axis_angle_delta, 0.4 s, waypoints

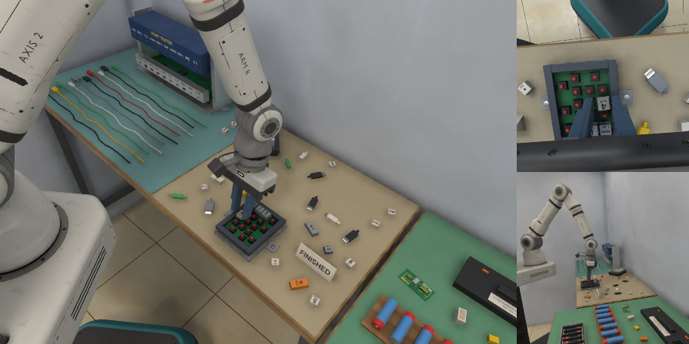R 248 -352 875, -14 12 -98, 61 79 1, 23. Base. Camera -259 -408 1479, 72 3 -69, 9 -100 4

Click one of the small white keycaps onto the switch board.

position: 0.1 -0.1 -0.1; rotation: -0.61 -0.79 0.00 10.6
base: 0.0 0.0 0.0
